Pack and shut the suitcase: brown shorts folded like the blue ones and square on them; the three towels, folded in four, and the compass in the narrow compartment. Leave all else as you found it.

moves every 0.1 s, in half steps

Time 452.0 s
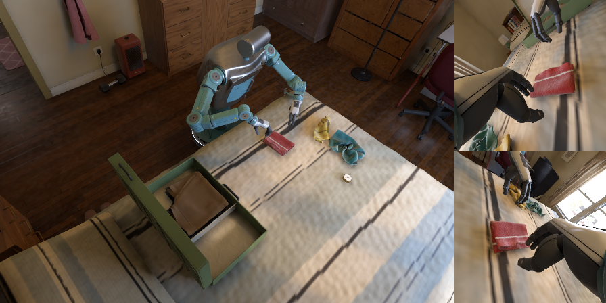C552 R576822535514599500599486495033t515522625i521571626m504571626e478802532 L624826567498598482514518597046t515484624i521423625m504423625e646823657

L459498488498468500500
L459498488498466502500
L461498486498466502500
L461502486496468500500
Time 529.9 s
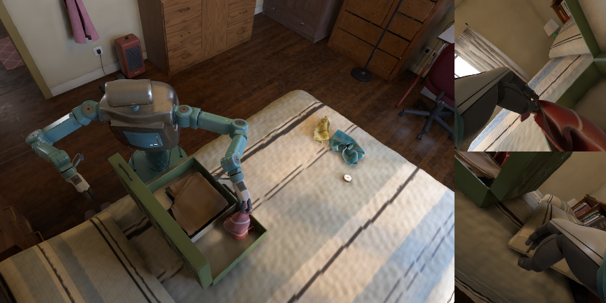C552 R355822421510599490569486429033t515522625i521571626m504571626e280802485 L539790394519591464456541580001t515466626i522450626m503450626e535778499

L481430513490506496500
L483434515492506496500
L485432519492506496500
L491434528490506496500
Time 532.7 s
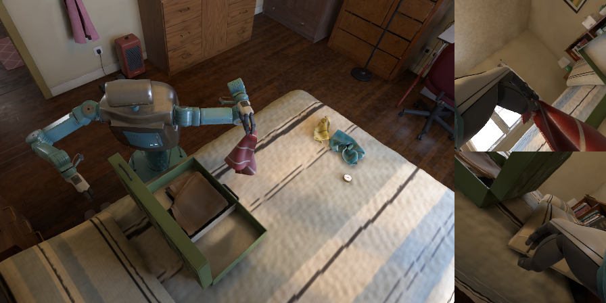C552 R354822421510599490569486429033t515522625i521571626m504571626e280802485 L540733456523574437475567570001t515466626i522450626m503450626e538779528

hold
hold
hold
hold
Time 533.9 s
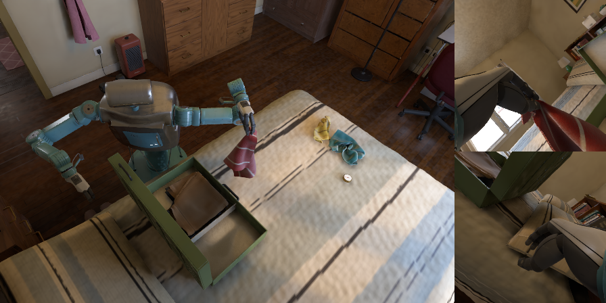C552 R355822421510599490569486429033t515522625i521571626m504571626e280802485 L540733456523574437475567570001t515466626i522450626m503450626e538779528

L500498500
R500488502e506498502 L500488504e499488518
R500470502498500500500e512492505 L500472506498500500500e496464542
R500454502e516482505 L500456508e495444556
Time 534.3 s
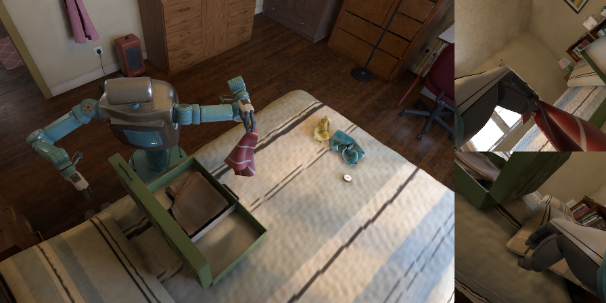C552 R355819421510599489569485429033t515522625i521571626m504571626e281801486 L540730457523574437475567569001t515466626i522450626m503450626e538776532

R500450502e518476503 L500450504e494434550
R500452500e518474503 L500452500e494432544
R500462498e518474505 L500460496e492434550
R500480498502500500500e516480509 L500476494e489438560
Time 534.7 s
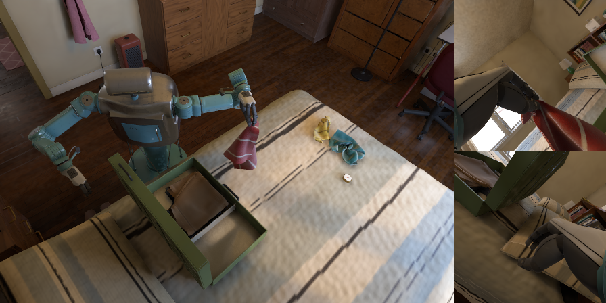C552 R355809421510599489569485429033t515522625i521571626m504571626e285796487 L540720457523574437475567570001t515466626i522450626m503450626e536761541

R500496498e512494507 L500494492500502500500e490460546
Re506504502 Le495486520
hold
hold
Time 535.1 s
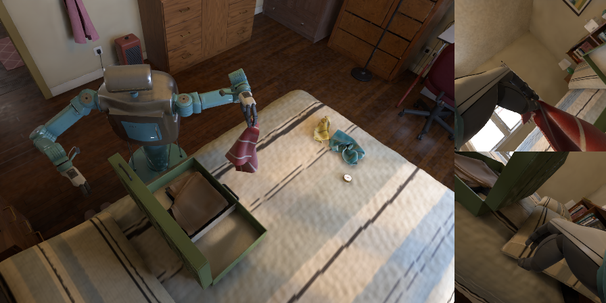C552 R355809421510599490569486429033t515522625i521571626m504571626e287795488 L540719456522574437475567570001t515466626i522450626m503450626e535757547

hold
hold
hold
hold
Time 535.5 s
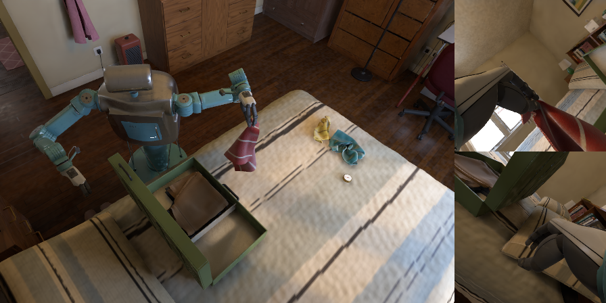C552 R355809421510599490569486429033t515522625i521571626m504571626e287795488 L540719456522574437475567570001t515466626i522450626m503450626e535757547

B498501500
B494506500
L500498502 B488512500
B481518500
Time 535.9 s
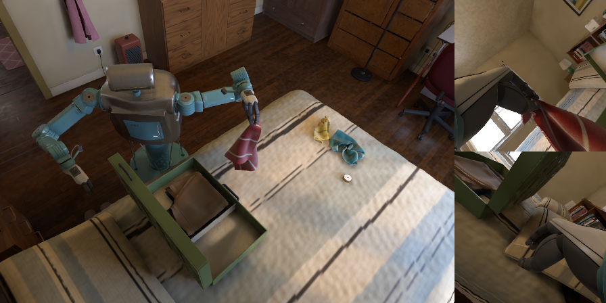C552 R358809424510599490569486429033t515522625i521571626m504571626e289795490 L543719459522574437475567570001t515466626i522450626m503450626e538757550

B474524501
B469530501
B464535500
B460538500
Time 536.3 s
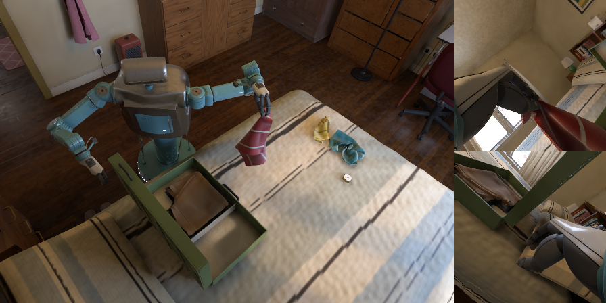C552 R372809438510599490569486429033t515522625i521571626m504571626e302795503 L557719474522574437475567570001t515466626i522450626m503450626e551757563

L500500502 B456541501
B454544501
B452547500
B451548500
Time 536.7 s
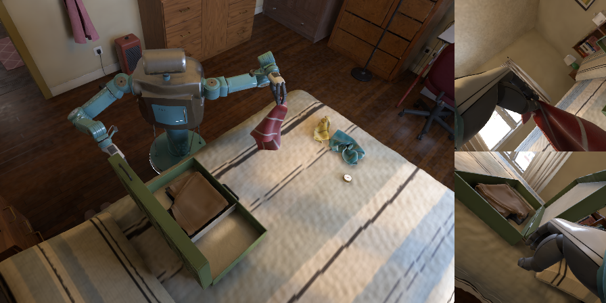C552 R390809456510599490570486430033t515522625i521571626m504571626e321795523 L575719492522574437475567570001t515466626i522450625m503450626e570757583

B450547501
B451546501
B453545501
B455543500
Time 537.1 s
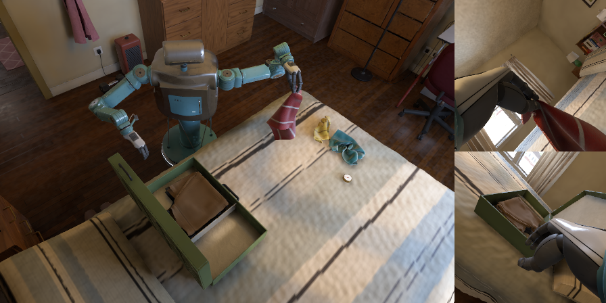C552 R413809480510599490570486430033t515522625i521571626m504571626e342795544 L598719516522574437475567570001t515466626i522450625m503450626e591757605

B458539500
B463535501
B468531501
B473526500
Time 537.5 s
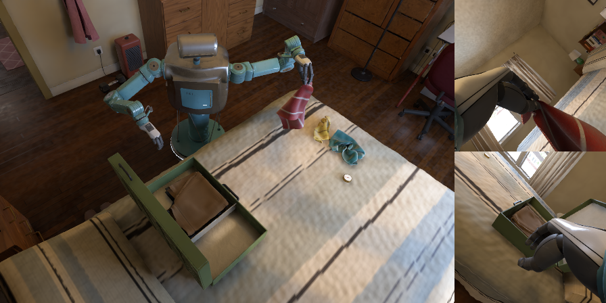C552 R427809494510599490570486430033t515522625i521571626m504571626e359795560 L612719531523574437475567570001t515466626i522450625m503450626e607757622

B479520500
B485514500
B491508500
hold
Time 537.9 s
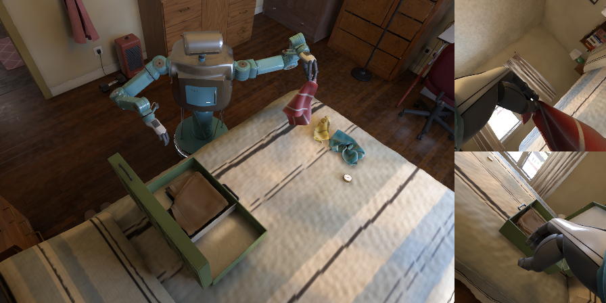C552 R434809501510599490570486430033t515522625i521571626m504571626e365795567 L619719538522574437475567570001t515466626i522450625m503450626e614757629

hold
hold
hold
hold
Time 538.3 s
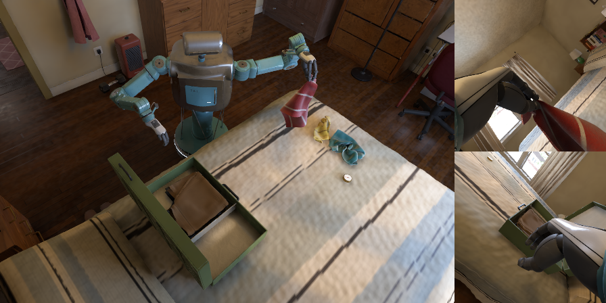C552 R434809501510599490570486430033t515522625i521571626m504571626e365795567 L619719538523574437475567570001t515466626i522450625m503450626e614757629

hold
hold
hold
hold
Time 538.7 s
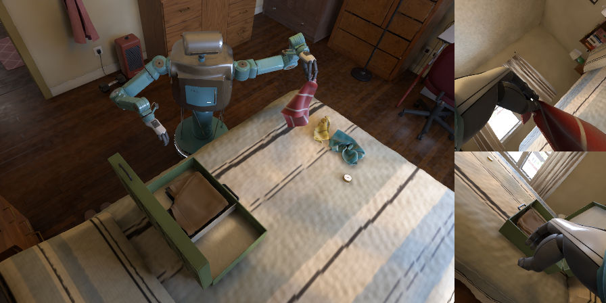C552 R434809501510599490570486430033t515522625i521571626m504571626e365795567 L619719538523574437475567570001t515466626i522450625m503450626e614757629

hold
hold
hold
L498500498 B500500501
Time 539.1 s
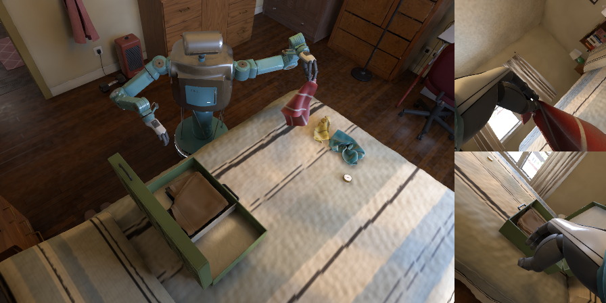C552 R434809501510599490570486430033t515522625i521571626m504571626e365795567 L619719538523574437475567570001t515466626i522450625m503450626e614757629

L496500494 B500500502
L492500492500502500500 B500500504
L491500490 B500500505
L491500488500504500500 B500500506
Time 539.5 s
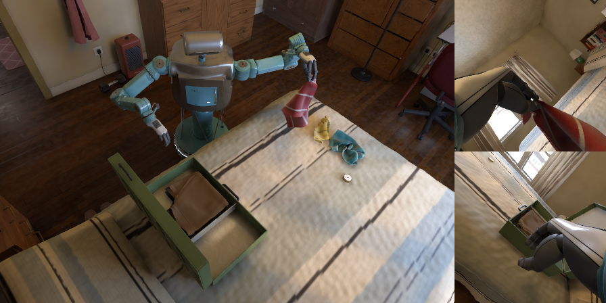C552 R436809500510599490571486431033t515522625i521571626m504571626e366795566 L619719537523574437475567570001t515466626i522450625m503450626e614756629

L489498485500504500500 B500500508
L487498483500504500500 B500500509
L483500479500504500500 B500500510
L481500477500504500500 B500501511
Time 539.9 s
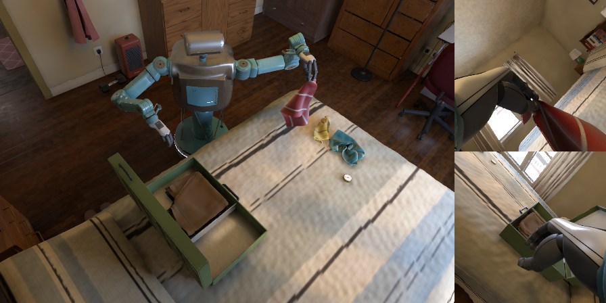C552 R440809499510599491573486433033t515522625i521571626m504571626e368795563 L618719537522574437475567570001t515466626i522450625m503450626e616756628

L479500475500506500500 B500501512
L479500473500506500500 B500500514
L475500471498506500500 B500500515
L474500469500508500500 B500500516
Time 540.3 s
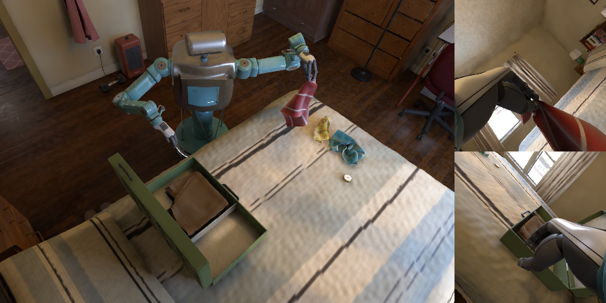C552 R445809498511599491575486436033t515522625i521571626m504571626e372795558 L618719537522574437475567570001t515466626i522450625m503450626e618757627

L474500467500508500500 B500501516
L472500465500508500500 B500501517
L470500462500508500500 B500501518
L470500460500508500500 B500500520
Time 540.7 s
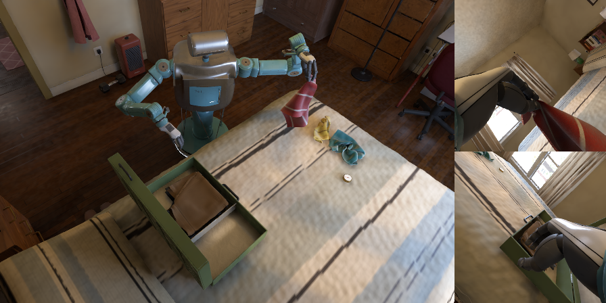C552 R455809496511599492579486440033t515522625i521571626m504571626e377795553 L618719537522574437475567570001t515466626i522450625m503450626e621761619

L468500460500508500500 B500500520
L466500460500508500500 B500501521
L464500458500508500500 B500501522
L464500456500510500500 B500501522
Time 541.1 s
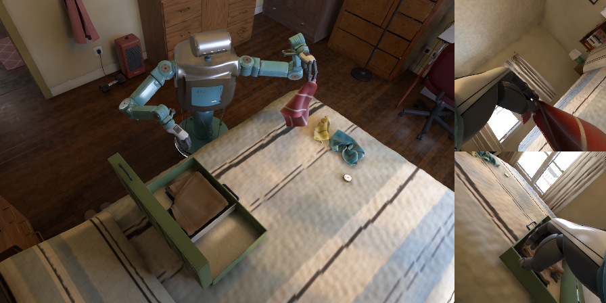C552 R463809494512599492582486445033t515522625i521571626m504571626e383795546 L618719537522574437475567570001t515466626i522450625m503450626e623763613

L462500454500510498500 B500501522
L460500454500510500500 B500500523
L462500454498510500500 B500500524
L460498452498510500500 B500501524
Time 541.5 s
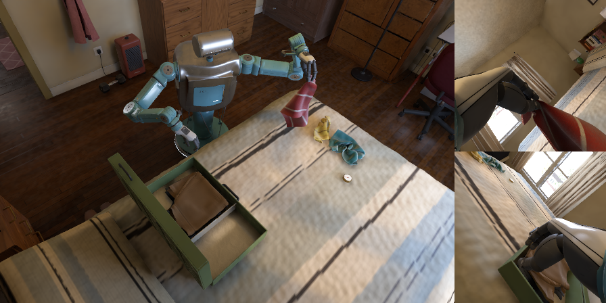C552 R475809493512599493586486452033t515522625i521571626m504571626e390795539 L618719537522574437475567570001t515466626i522450625m503450626e624763612

L460500452500510500500 B500501524
L460500452500510500500 B500501524
L458500452500512500500 B500501525
L460500452498512500500 B500501525
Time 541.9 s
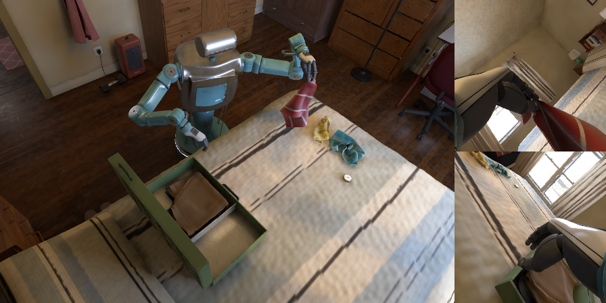C552 R487809493513599494590486458033t515522625i521571626m504571626e399795533 L618719536522574437476567570001t515466626i522450625m503450626e624762613

L460500452498510500500 B500500525
L458500452500510500500 B500500524
L458498452500510500500 B500501524
L462500454500510500500 B500501524
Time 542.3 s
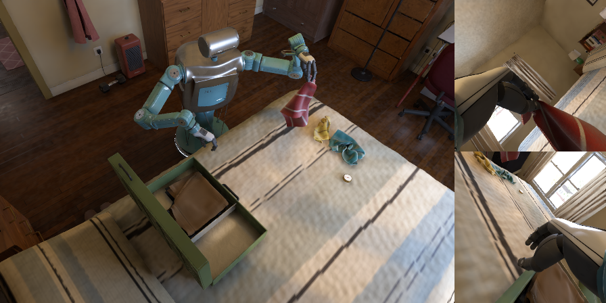C552 R499809494513599495593486465033t515522625i521571626m504571626e408795527 L618719536522574437475567570001t515466626i522450625m503450626e624761614

L462500454500510500500 B500501524
L460500454498510500500 B500501524
L460500454498510500500 B500501523
L464500456500510500500 B500500522
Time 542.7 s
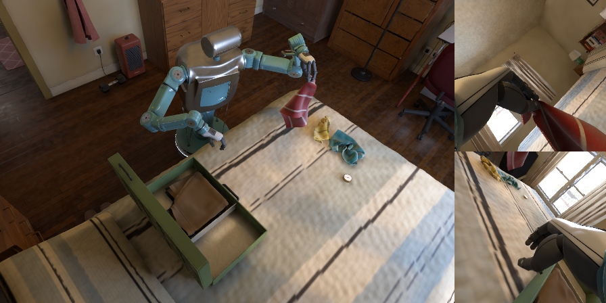C552 R510809496513599496595486472033t515522625i521571626m504571626e417795522 L618719536522574436475567570001t515466626i522450625m503450626e624761616

L464498456500510500500 B500500522
L464500458500510500500 B500501522
L466500460500510500500 B500501521
L468500460500508500500 B500501520
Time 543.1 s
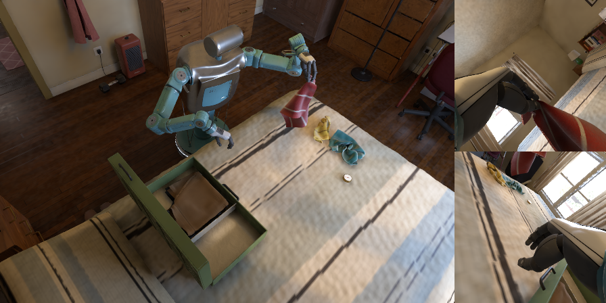C552 R519809498514599497596486477033t515522625i521571626m504571626e425795518 L618719536521574437476567570001t515466626i522450625m503450626e623760618

L468500460498508500500 B500501519
L470500464498508500500 B500500518
L472500467500508500500 B500500518
L470498466500508500500 B500500517
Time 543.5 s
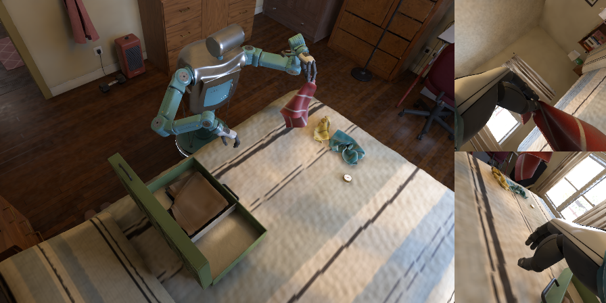C552 R528809500514599498598486484033t515522625i521571626m504571626e433795515 L617719535521574436476567570001t515466626i522450625m503450626e622759620

L473500471500506500500 B500501516
L477500473500506500500 B500501514
L479500475500506500500 B500501513
L479500475500504500500 B500500512
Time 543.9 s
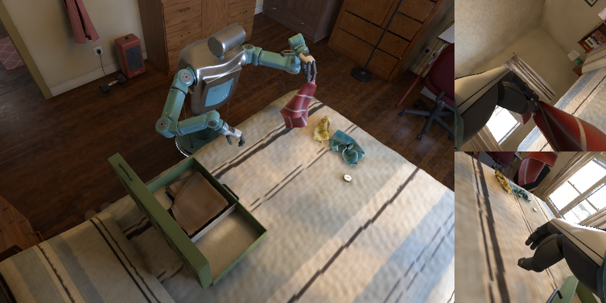C552 R534809503514599498598486488033t515522625i521571626m504571626e439795513 L617719536521574437476567570001t515466626i522450625m503450626e621758621

L481500477498504500500 B500500511
L483500481498504500500 B500500510
L487500483500504500500 B500500509
L489500485500504500500 B500500508
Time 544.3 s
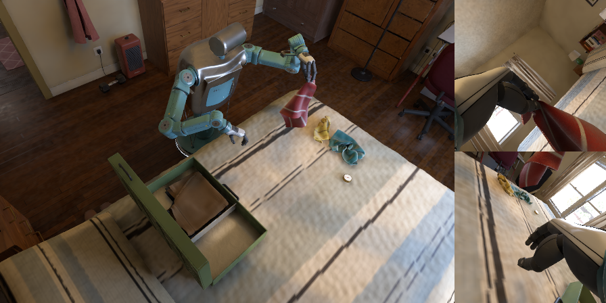C552 R538809504514599499599486490033t515522625i521571626m504571626e443795512 L617719535522574436476567570001t515466626i522450625m503450626e620758622

L489500487 B500500506
L493500490500502500500 B500501505
L494500494 B500501504
L496500496
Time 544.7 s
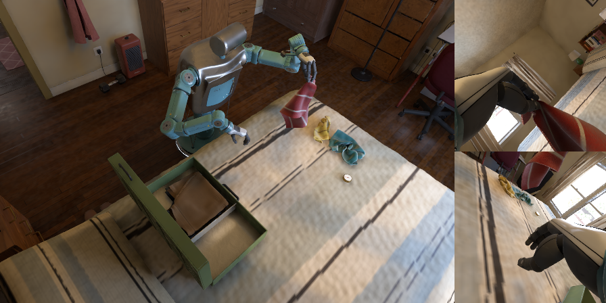C552 R540809505514599499599486492033t515522625i521571626m504571626e445795511 L617719535521574436476567570001t515466626i522450625m503450626e620758623

hold
hold
hold
hold
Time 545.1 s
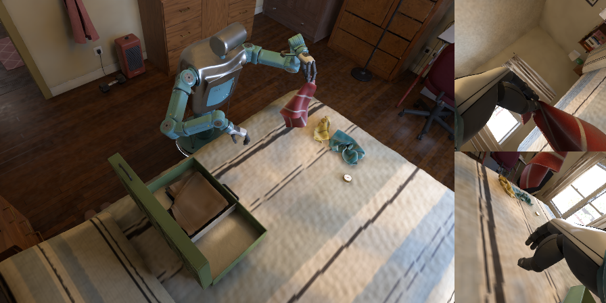C552 R540809505514599499599486492033t515522625i521571626m504571626e445795511 L617719535522574436476567570001t515466626i522450625m503450626e619758623

L500500500
hold
hold
hold
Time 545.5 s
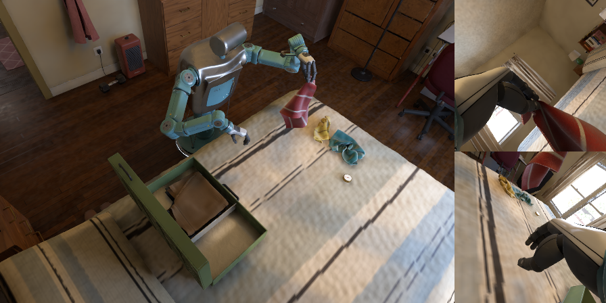C552 R540809505514599499599486492033t515522625i521571626m504571626e445795511 L617719535522574436476567570001t515466626i522450625m503450626e620758623

hold
hold
hold
hold
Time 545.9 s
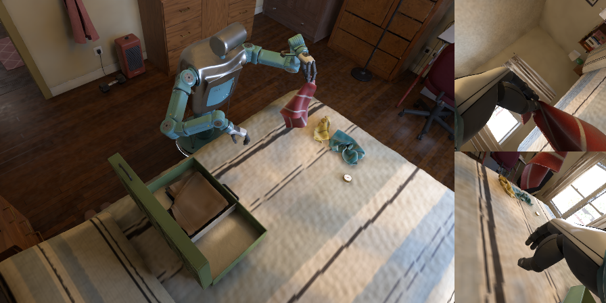C552 R540809505514599499599486492033t515522625i521571626m504571626e445795511 L617719535522574436476567570001t515466626i522450625m503450626e620758623

hold
hold
hold
hold
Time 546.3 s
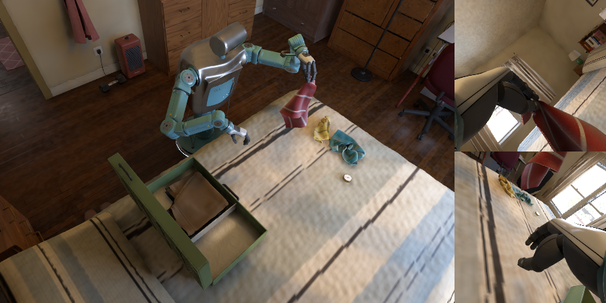C552 R540809505514599499599486492033t515522625i521571626m504571626e445795511 L617719535522574436476567570001t515466626i522450625m503450626e620758623

hold
hold
hold
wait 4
R506496508498502496500t500499500i500501500m500501500 L498506502
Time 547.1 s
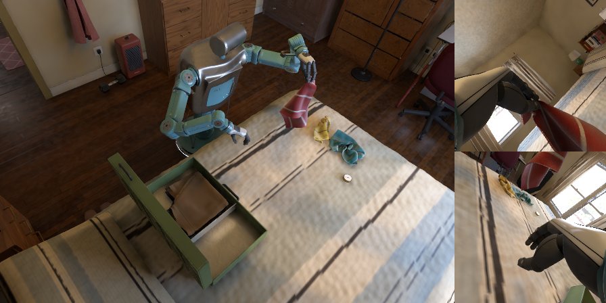C552 R540809505514599499599486492033t515522625i521571626m504571626e445795511 L617719535522574436476567570001t515466626i522450625m503450626e620758623

R511490519498504490500t500493500i500507500m500507500 L496514504
R516484531497506484500t500491500i500509500m500509500 L496524506502498500500
R520482539497506480500 L494530508
R522480541497508478500 L494530508
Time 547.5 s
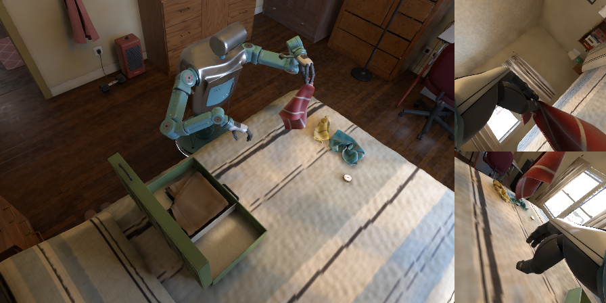C552 R544806511524597496596475489049t515515625i521579626m504579626e445798512 L616724536522574437475567570001t515466626i522450625m503450626e620761624

R522480541495508478500 L494530508502498502500
R524480541495508478500 L494530508
R524480541497508478500 L492532508
R524480541497506478500 L494532508502498500500
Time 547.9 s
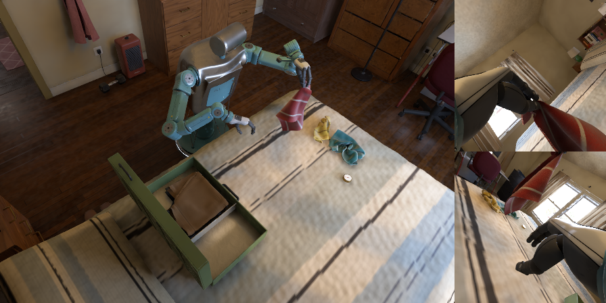C552 R549802518538592492591462485051t515514625i521580626m504580626e447802514 L615729538522575438474566570001t515466626i522450625m503450626e622766626

R522480543495506478500 L494532508
R522480541495508478500 L494530508
R524482541495508478500 L494530508502500500500
R524482541495508478500 L494530508504498500500
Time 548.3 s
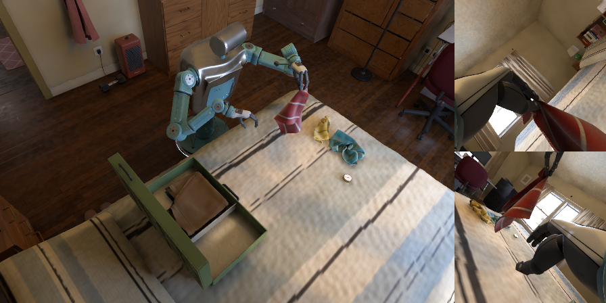C552 R555797528553584486581445481051t515514625i521580626m504580626e452810518 L613737540523576439473565571001t515466626i522450625m503450626e622770628

R522482541495508478500 L494530508
R518484535497506482500 L494524508
R515488525499504486500 L496520506
R507494512498502492500
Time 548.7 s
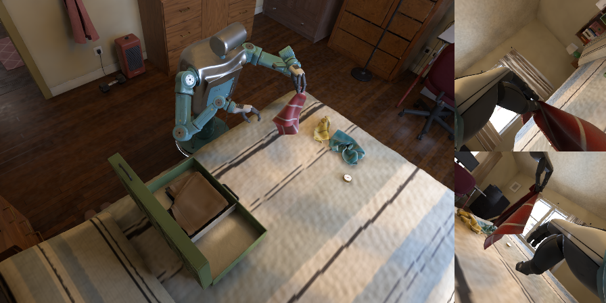C552 R560793535563575481572434479051t515514625i521580626m504580626e459817523 L612742541523577440472564571001t515466626i522450625m503450626e623773630

R502498504
hold
hold
hold
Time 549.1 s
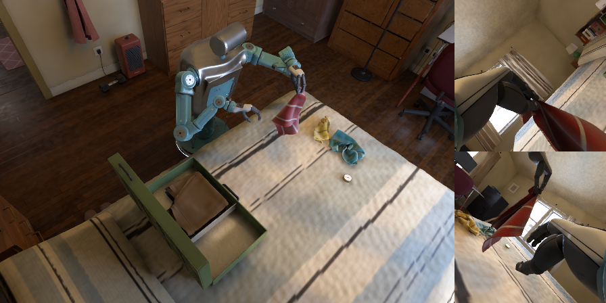C552 R560793535564574481571433479051t515514625i521580626m504580626e459818524 L612743541523577440472564571001t515466626i522450625m503450626e623773630

hold
hold
hold
hold
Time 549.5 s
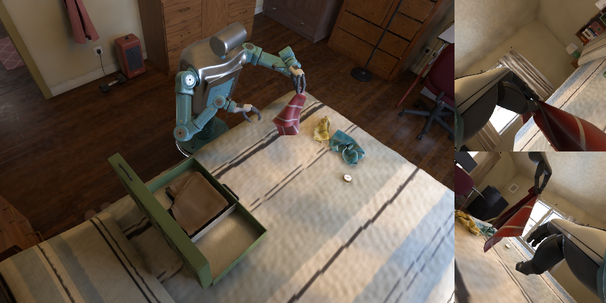C552 R560793535564574481571433479051t515514625i521580626m504580626e459818524 L612743541523577440472564571001t515466626i522450625m503450626e623773630

hold
hold
hold
hold
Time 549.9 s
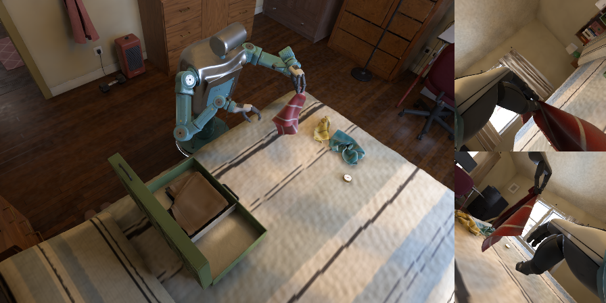C552 R560793535564574481571433479051t515514625i521580626m504580626e459818524 L612743541523577440472564571001t515466626i522450625m503450626e623773630

hold
hold
hold
hold
